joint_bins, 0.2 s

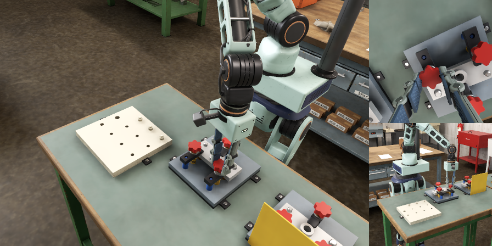R joints 25 42 56 113 -46 51 66, 451 143 970, 0 0 -100, -17 -98 0, 34. Torso joints 424. Base. Camera 907 434 1543, -55 -53 -65, -73 68 7

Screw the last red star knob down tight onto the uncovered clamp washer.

118 119 113 128 143 120 202 0 128 128 128 128
